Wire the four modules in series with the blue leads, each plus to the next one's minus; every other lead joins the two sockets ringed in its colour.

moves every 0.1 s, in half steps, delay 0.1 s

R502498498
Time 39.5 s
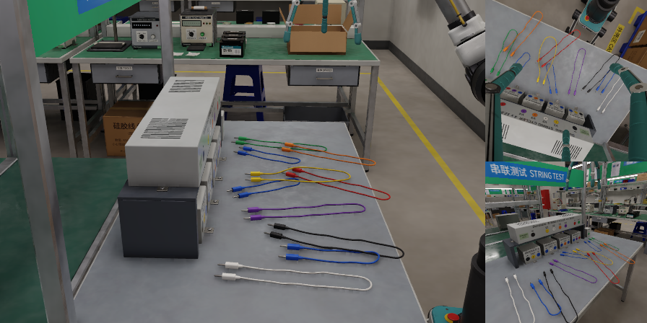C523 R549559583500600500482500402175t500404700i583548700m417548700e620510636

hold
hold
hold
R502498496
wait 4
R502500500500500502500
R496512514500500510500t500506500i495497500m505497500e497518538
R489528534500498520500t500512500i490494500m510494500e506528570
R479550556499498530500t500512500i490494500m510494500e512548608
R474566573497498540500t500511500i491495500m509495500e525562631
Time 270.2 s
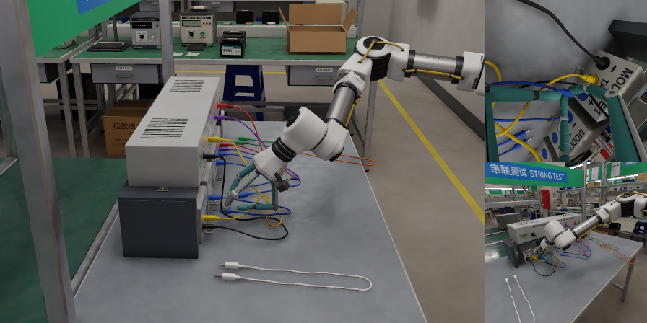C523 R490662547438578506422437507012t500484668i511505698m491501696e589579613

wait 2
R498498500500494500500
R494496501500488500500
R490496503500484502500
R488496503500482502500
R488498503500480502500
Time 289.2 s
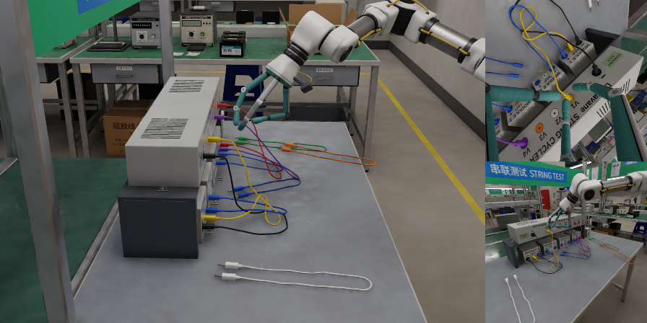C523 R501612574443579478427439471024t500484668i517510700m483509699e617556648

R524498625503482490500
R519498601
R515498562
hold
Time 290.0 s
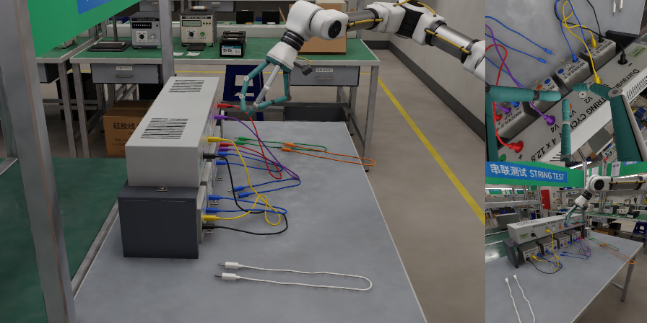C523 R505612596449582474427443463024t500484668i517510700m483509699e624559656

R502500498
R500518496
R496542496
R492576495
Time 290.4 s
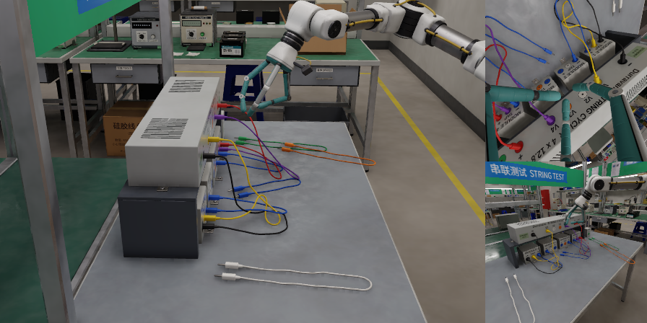C523 R505615595449582473427443463024t500484668i517510700m483509699e624560656

R486602496e482540500
R485622494e478544498
R485630494500498502500e478548498
R485634494e476552495
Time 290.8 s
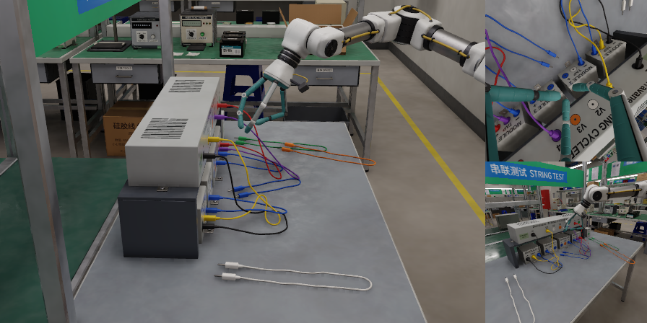C523 R502632595449582473427443463024t500484668i517510700m483509699e621566656

R487634494
R487632494
R489632495
R492618495e475550487
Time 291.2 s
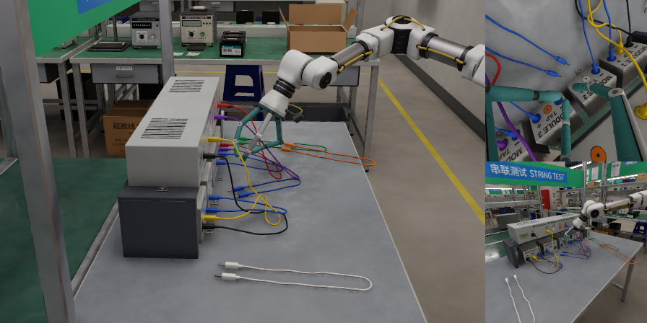C523 R500653594449582473427442462024t500484668i517510700m483509699e617574655

R496600498e477544487
R500574498
R502552496
R502530498502500500500
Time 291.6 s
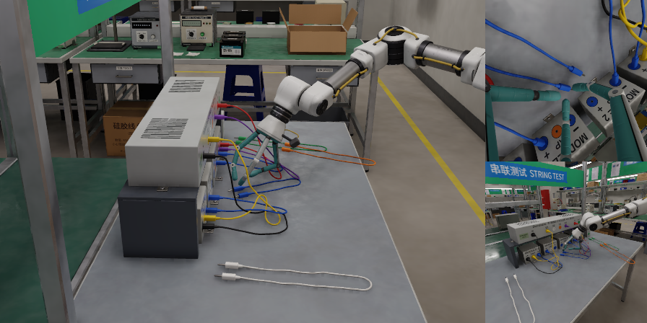C523 R499667594449582473427442462024t500484668i517510700m483509699e615580654

R502514498
hold
hold
hold
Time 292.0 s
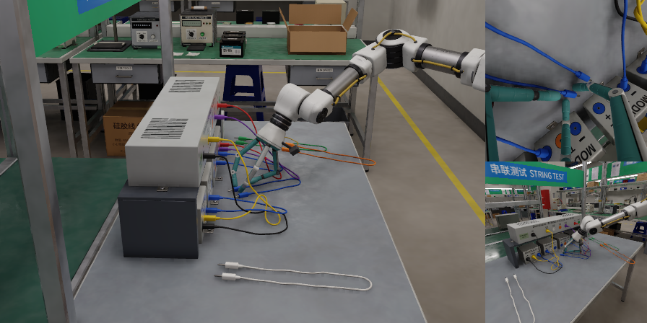C523 R499669594449582473427443462024t500484668i517510700m483509699e614581654

hold
Ri494496500m505497501
Ri488493496m512494496
Ri488493496m512494496
Ri488493495m512494495
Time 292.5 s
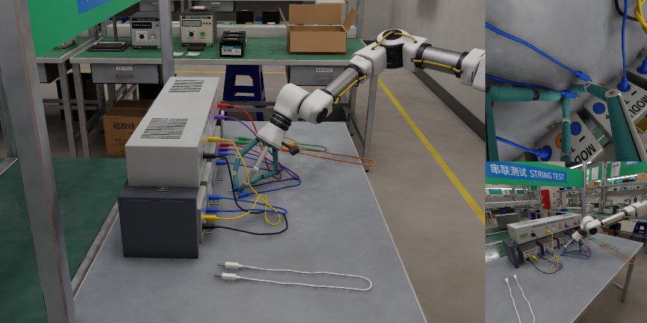C523 R499669594449582473428443462013t500484668i511505698m489505698e614581653

Ri488495495m512495495
hold
Rm512497496
Ri489497496
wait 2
R502488498500502500500
R502476496500506500500
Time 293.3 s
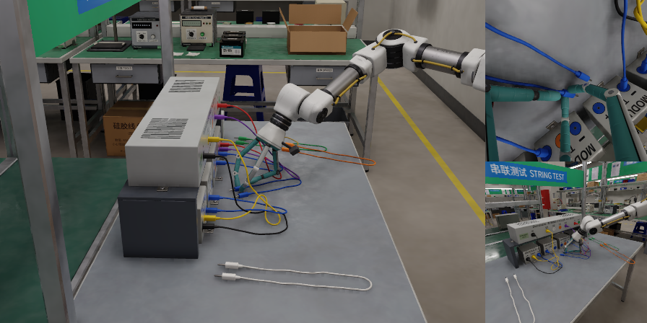C523 R499669594449582473427443462012t500484668i510503697m490503697e615581654

R503464494500516500500
R503456492500526500500
R505456492500538500500
R505458492500544500500
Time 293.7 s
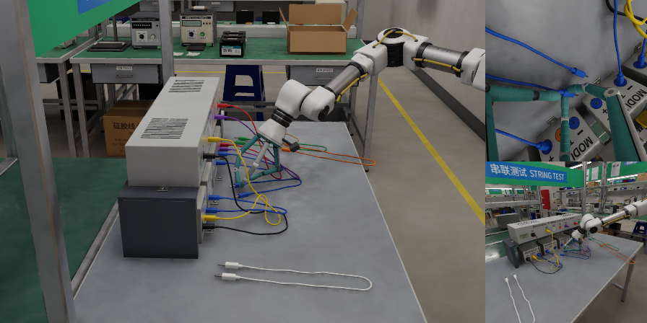C523 R499664594447582478424443468012t500484668i510503697m490503697e615579654

R503456492500550500500e486486484
R501454494500550502500e484484482
R493456505500550502500
R486466519500546502500
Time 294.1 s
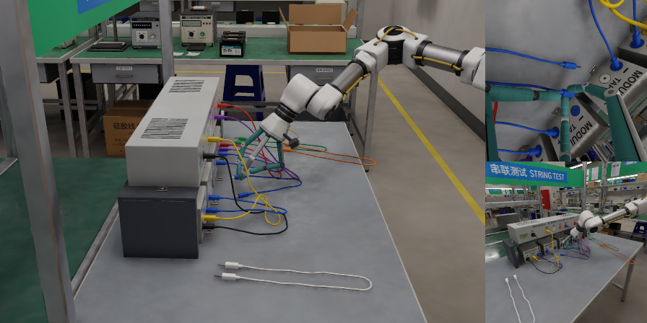C523 R499658595443582492419443489012t500484668i510503697m490503697e613577652

R480490532500534500500
R478514538
R483532530
R490536517
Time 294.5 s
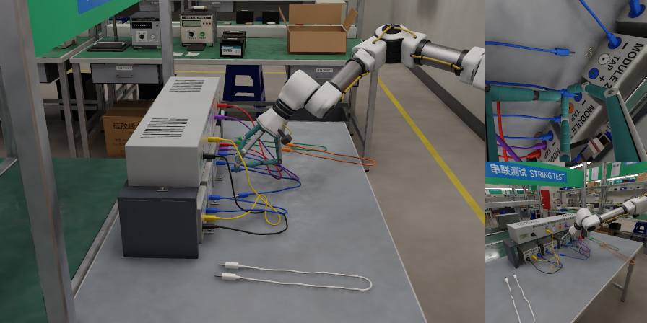C523 R496657600443582502418443503012t500484668i510502697m490503697e611578650

R497524506
hold
hold
hold
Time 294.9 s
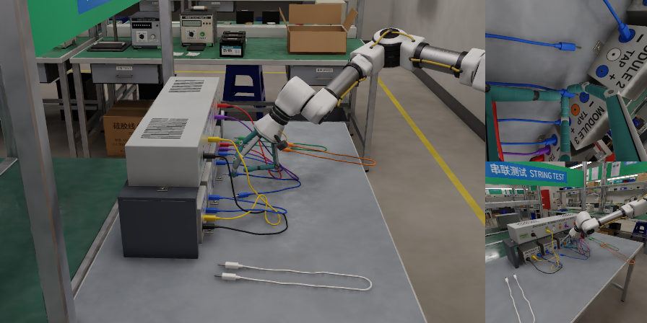C523 R495661602443582502418443504012t500484668i510502697m490503697e611579650

hold
R490498499
R478496500500502498500
R472496499e479496475
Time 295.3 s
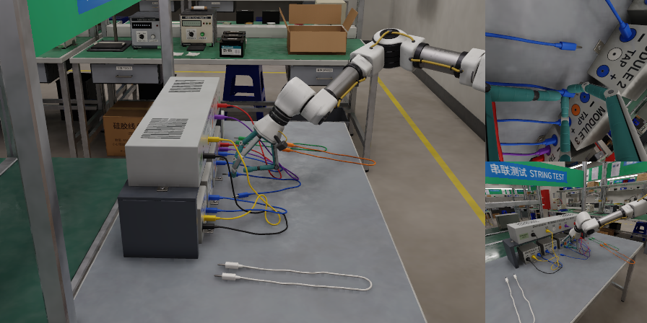C523 R493661602443582502418443504012t500484668i510502697m490503697e610580649

R470496499500504498500
R476496499
R480496500
R482496498
